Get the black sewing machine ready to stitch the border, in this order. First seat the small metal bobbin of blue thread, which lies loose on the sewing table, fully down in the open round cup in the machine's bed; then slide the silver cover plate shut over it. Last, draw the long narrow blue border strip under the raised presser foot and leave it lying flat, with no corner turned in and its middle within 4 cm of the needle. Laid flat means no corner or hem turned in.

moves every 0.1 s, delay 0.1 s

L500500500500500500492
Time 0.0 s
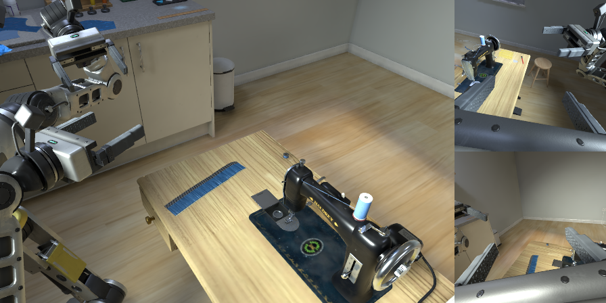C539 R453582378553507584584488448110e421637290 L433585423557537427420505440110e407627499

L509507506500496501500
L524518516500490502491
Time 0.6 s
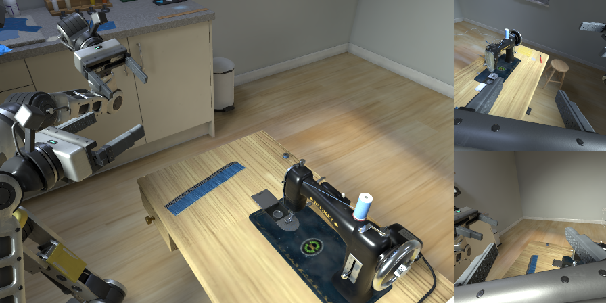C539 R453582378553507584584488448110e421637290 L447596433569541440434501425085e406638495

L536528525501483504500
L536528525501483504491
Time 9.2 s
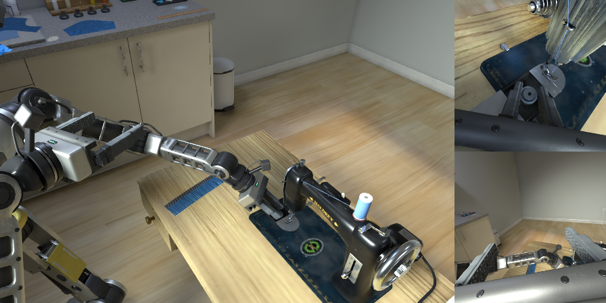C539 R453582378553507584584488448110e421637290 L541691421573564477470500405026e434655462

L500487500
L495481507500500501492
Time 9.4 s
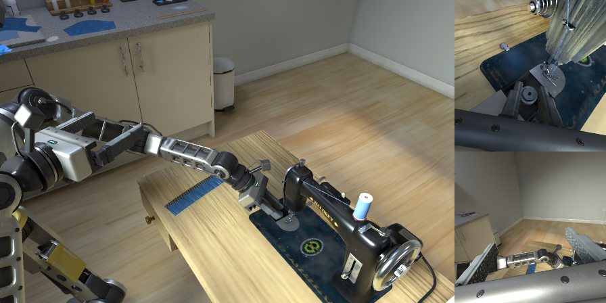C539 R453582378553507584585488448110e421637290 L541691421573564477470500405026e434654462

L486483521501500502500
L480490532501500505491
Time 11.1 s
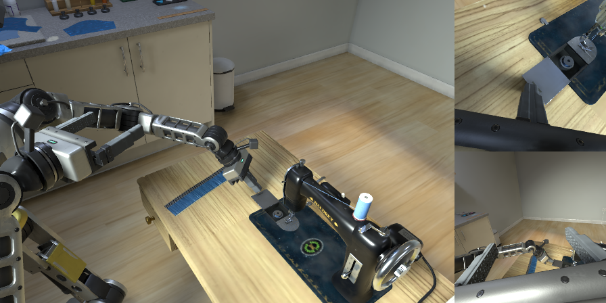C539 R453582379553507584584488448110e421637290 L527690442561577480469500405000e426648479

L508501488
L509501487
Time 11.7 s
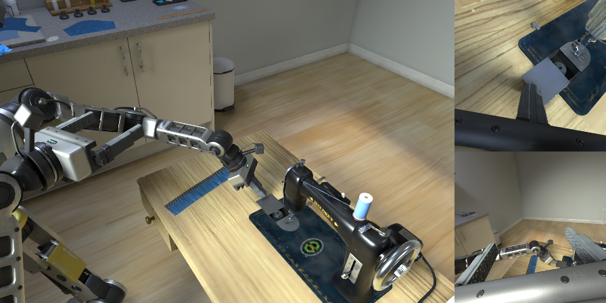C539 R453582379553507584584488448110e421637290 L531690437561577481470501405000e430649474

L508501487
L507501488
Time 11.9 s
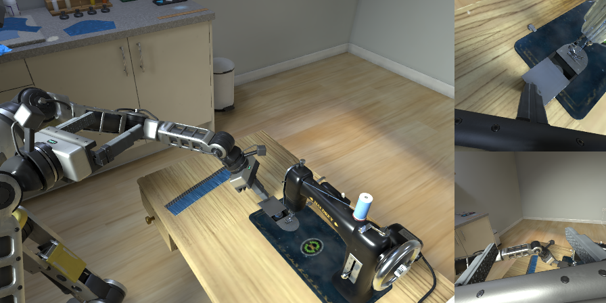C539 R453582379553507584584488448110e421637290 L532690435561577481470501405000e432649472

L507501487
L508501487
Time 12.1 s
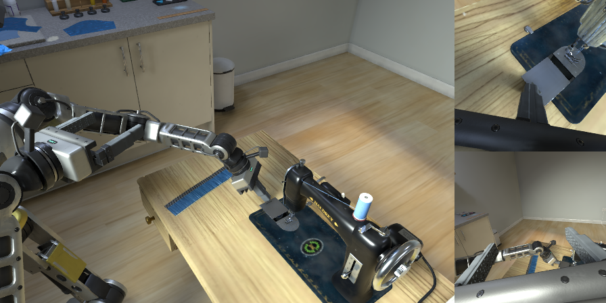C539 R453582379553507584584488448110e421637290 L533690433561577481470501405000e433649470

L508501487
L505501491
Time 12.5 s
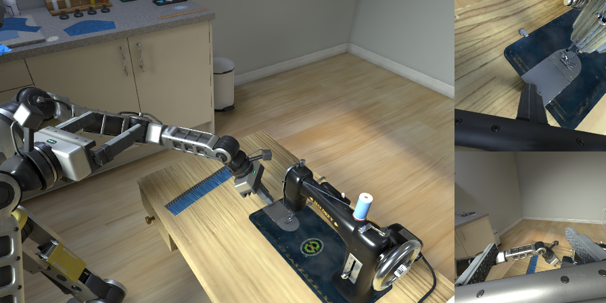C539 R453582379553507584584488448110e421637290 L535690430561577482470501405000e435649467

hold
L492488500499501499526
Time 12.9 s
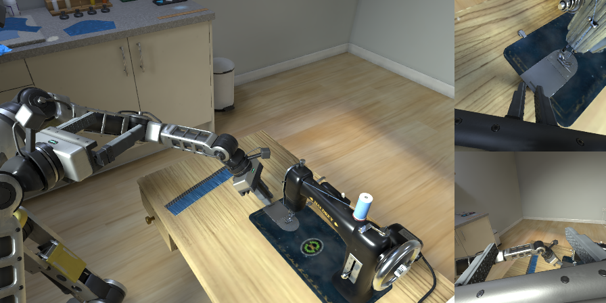C539 R454582378553507584585488448110e421637290 L533686430561577481469501405031e434649469

L461492518500510502522
L459499518500512502500
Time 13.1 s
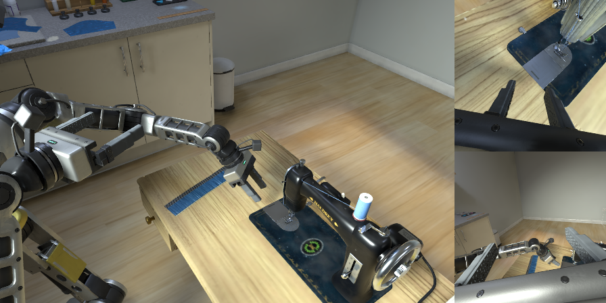C539 R453582378553507585585488448110e421637290 L525683434559578477463501407060e430647476

L458500517501513502515
L458500518501513502500
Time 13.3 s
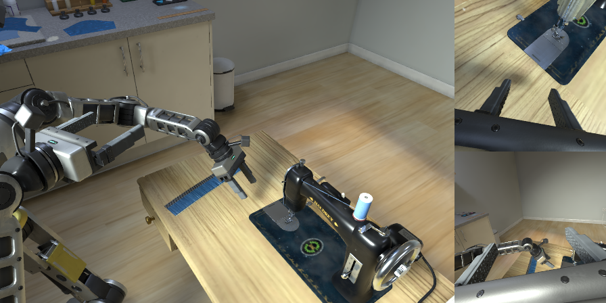C539 R453582378553507585585488448110e421637290 L517683437556578473455500411075e423644483

L458501518501513502514
L458501518501514502500
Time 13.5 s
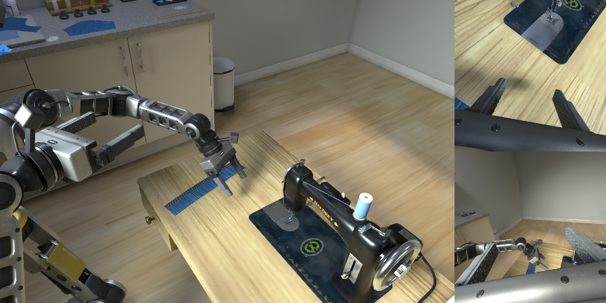C539 R453582378553507585585488448110e421637290 L508683441552579468447501415090e417639490

L458501517501514502515
L458501517501513502500
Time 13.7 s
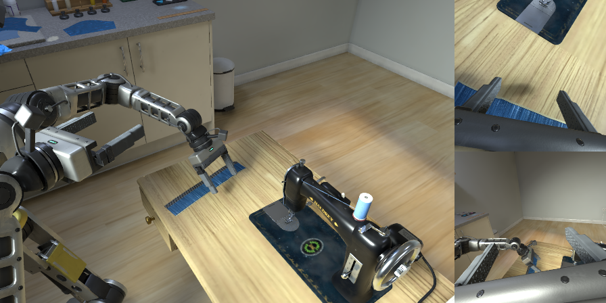C539 R453582379553507585585488448110e421637290 L499683445547580464439501421104e411631497

L461501515501512502500
L475500510501508502500
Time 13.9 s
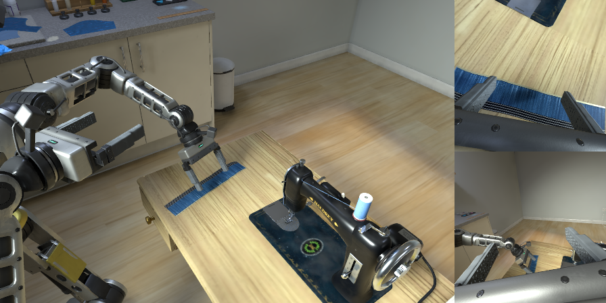C539 R453582379553507585585488448110e421637290 L490683449543581460432501427106e406618501

hold
hold
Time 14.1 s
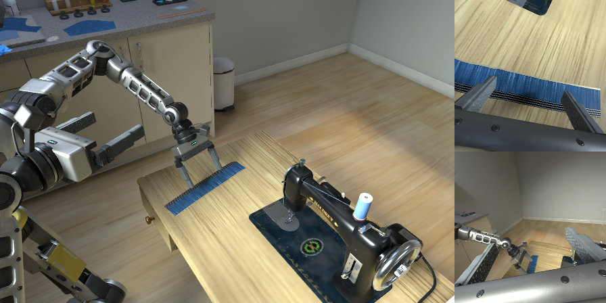C539 R453582378553507585585488448110e421637289 L486683450540582459428500430106e406607502

hold
L500510500
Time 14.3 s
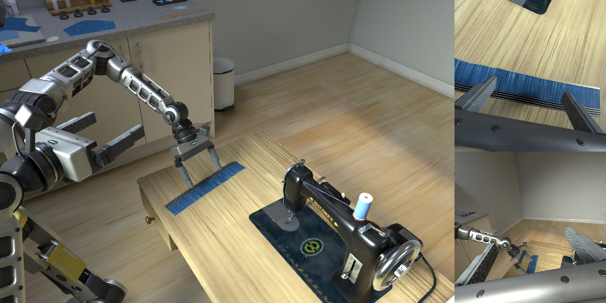C539 R453582379553507584585488448110e421637290 L486683450540582459428500430106e406607502

L500520500
L500519500
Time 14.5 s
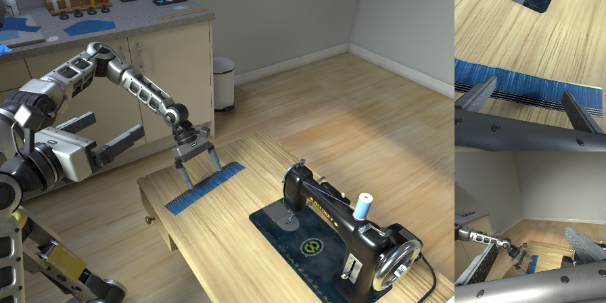C539 R453582378553507584584488448110e421637290 L486686450540582459428500430106e405608502

L501511499
L504505496
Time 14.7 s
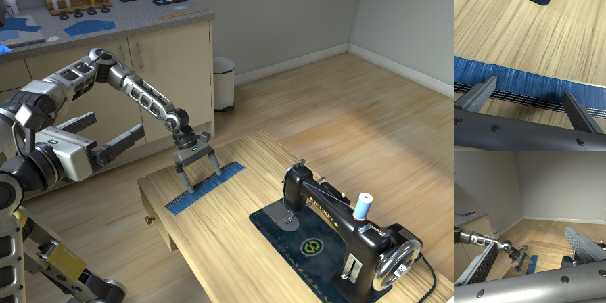C539 R453582379553507584585488448110e421637290 L486689450540582459428500430106e405613502

L508505492500497500500
L515505485500492500500
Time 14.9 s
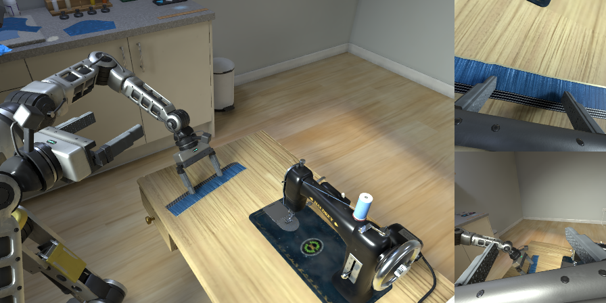C539 R453582378553507584584488448110e421637290 L487689449540582459428500430106e405616501

L521505479500488500500
L525505476500485500500
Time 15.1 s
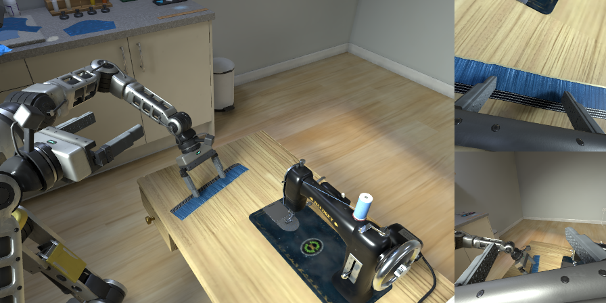C539 R453582378553507584584488448110e421637289 L491689446543581461433500425106e406621501

L526505475500484499500
L526505475500485499500
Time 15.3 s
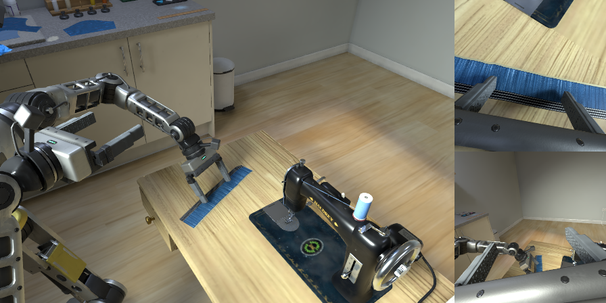C539 R453582378553507584584488448110e421637289 L496689441548581466442500419106e408631497

L526505475500485500500
L526505475500484500500
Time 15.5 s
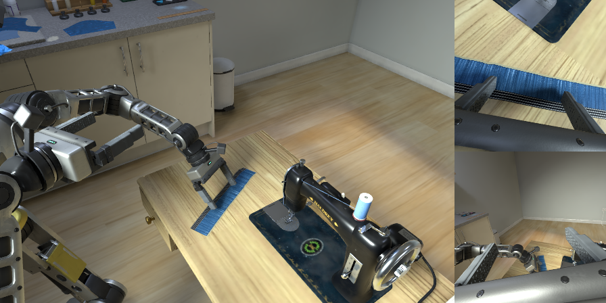C539 R453582378553507584584488448110e421637289 L502689435552580471451500413106e412639493

L523504477500485499490
L514504485500491500490
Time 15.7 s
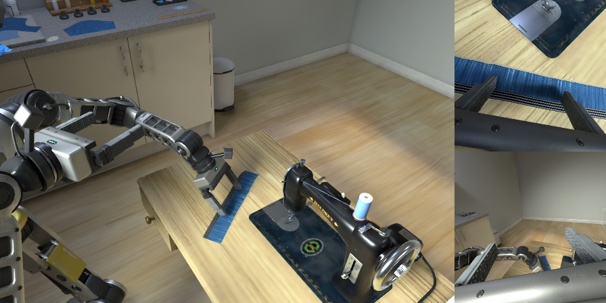C539 R453582378553507584584488448110e421637290 L507689430555580477461500408106e417646487

L506504494500496500490
L501504499500499500490
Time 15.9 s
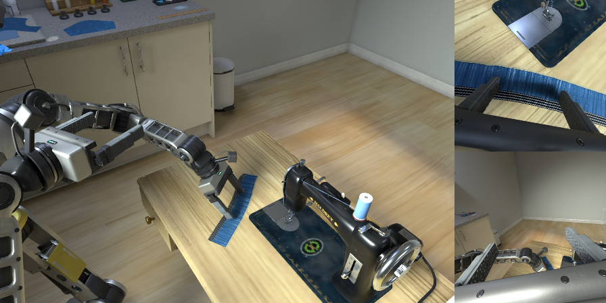C539 R453582378553507584584488448110e421637290 L509689428557580479466500406088e420649482

L499504500500500501492
hold
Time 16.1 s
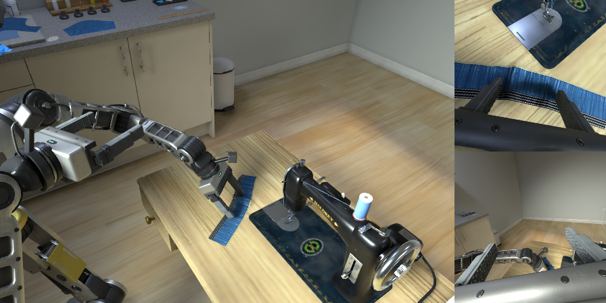C539 R453582378553507584584488448110e421637290 L510689427557579479466500406080e420650481

hold
hold
L496504490
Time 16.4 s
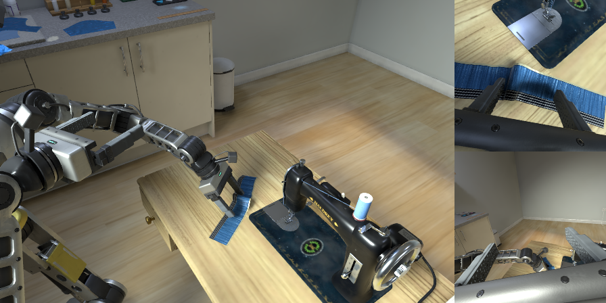C539 R453582378553507584584488448110e421637290 L510689427557579479466500406080e420650481

L493504480
L491504474500500501503
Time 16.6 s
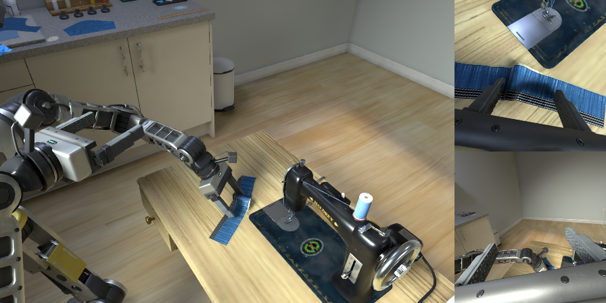C539 R453582378553507584584488448110e421637289 L509689426557579479466500406080e420650481

L492504475500500501503
L501504481
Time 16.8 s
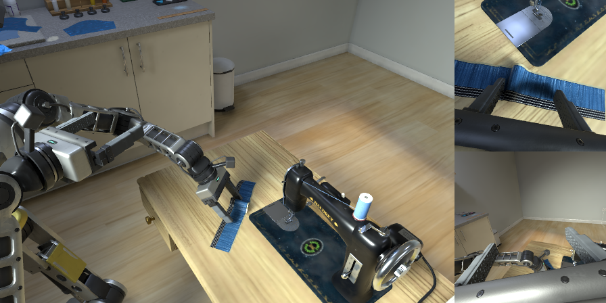C539 R453582378553507584584488448110e421637290 L508689421557579480466500406081e421652479

L511504489500500501497
L511504495
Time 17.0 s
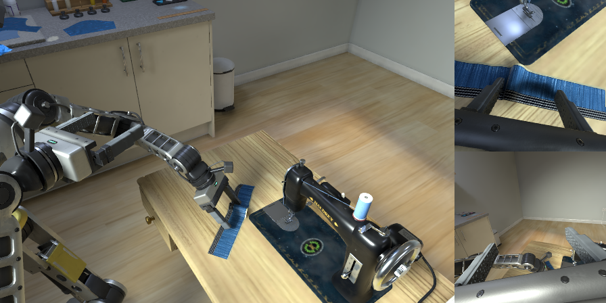C539 R453582378553507584584488448110e421637290 L507689417557579479466500406083e423654476

L506504498500500501528
L502504499
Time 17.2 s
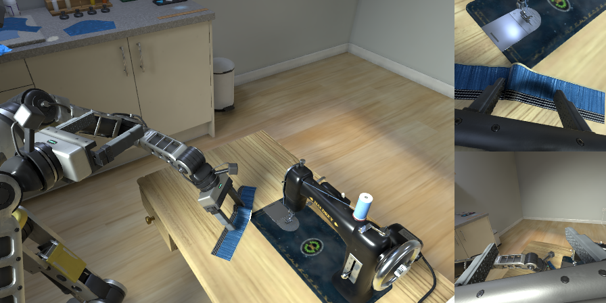C539 R453582378553507584584488448110e421637290 L510689415557579480466500406080e425654474

L501504500
hold
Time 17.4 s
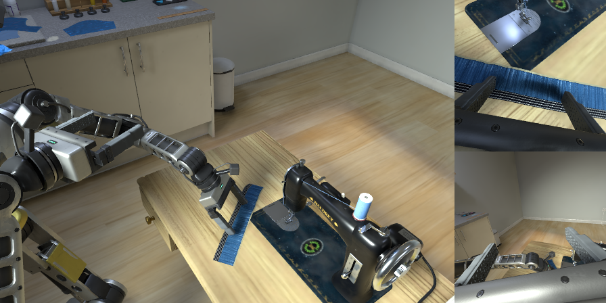C539 R453582378553507584584488448110e421637290 L511689415557580480466500406107e425654473

L502504500
L510504501
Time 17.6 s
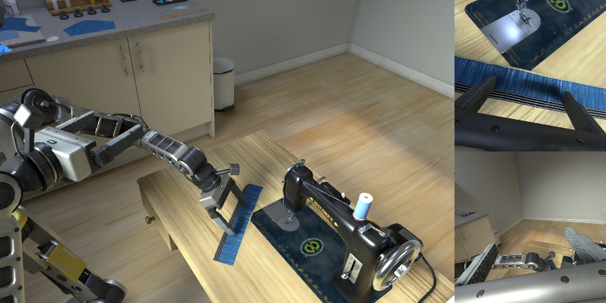C539 R453582378553507584584488448110e421637290 L511689415557580480466500406107e425654473

L519504502
L524504502
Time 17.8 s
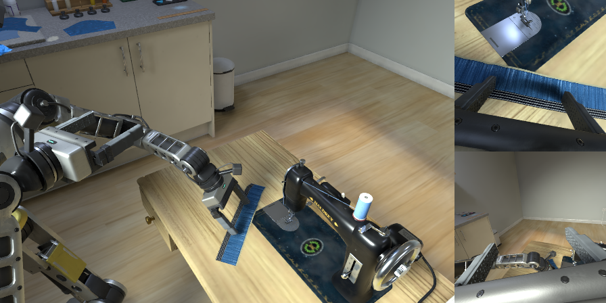C539 R453582378553507584584488448110e421637290 L513689415557580480466500406107e426654472

L525504502
L525504502
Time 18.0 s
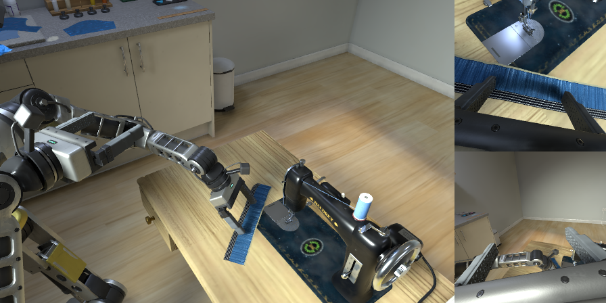C539 R453582378553507584584488448110e421637290 L519689416557580480466500406107e429654470

L524504502
L517504501
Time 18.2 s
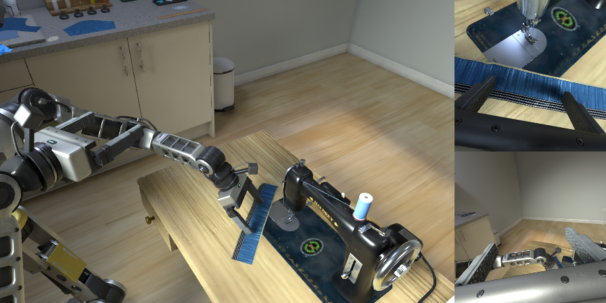C539 R453582378553507584584488448110e421637290 L524689416557580480466500406107e432653467

L509503501
L505495501
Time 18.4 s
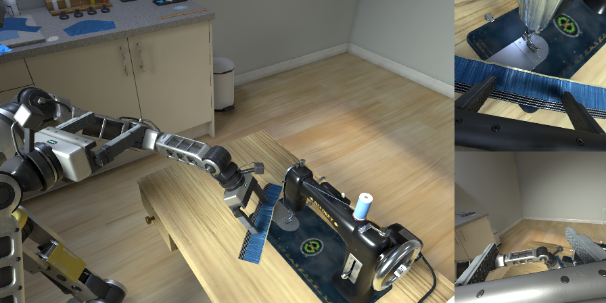C539 R453582378553507584584488448110e421637290 L527689416557580480466500406107e434653465

L504488500500500500500
L502488499
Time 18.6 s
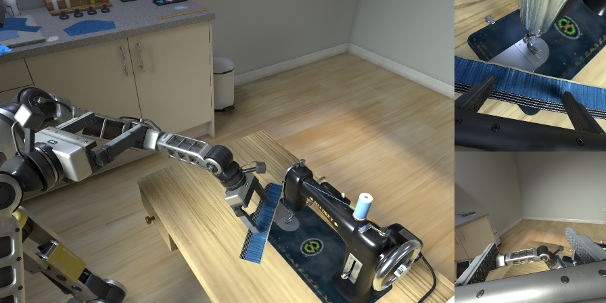C539 R453582379553507584584488448110e421637290 L528688416557580480466500406108e435652464

hold
hold
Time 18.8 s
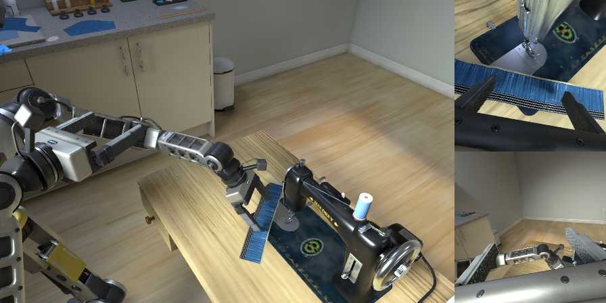C539 R453582378553507584584488448110e421637290 L528686416557580480466500406108e436651464

hold
L501500500499501496474
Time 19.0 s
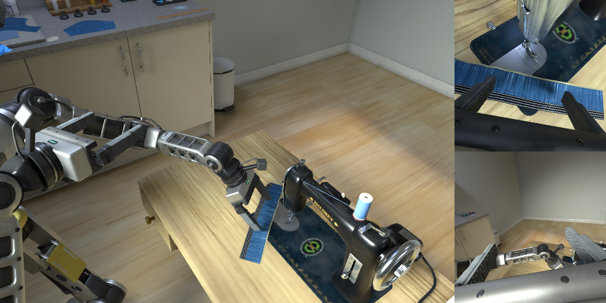C539 R453582378553507584585488448110e421637290 L528686416557580480466500406108e436651464

L501501499498501493469
hold
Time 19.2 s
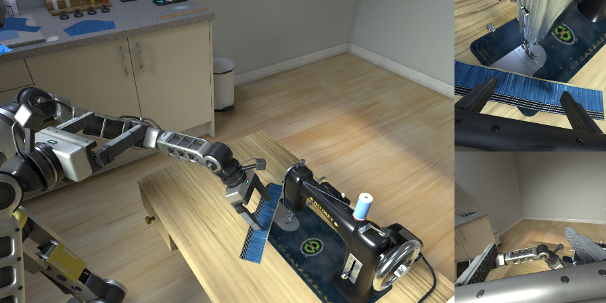C539 R453582378553507585585488448110e421637290 L528686416559578478466500406087e435652465

L500501499499500498500
L500500500
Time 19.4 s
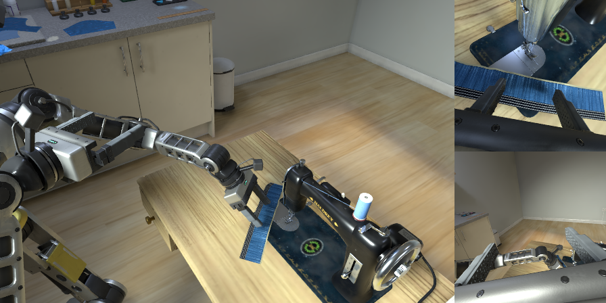C539 R453582378553507585585488448110e421637290 L528686416562576478466500406077e434653466

L500502500
L500507500
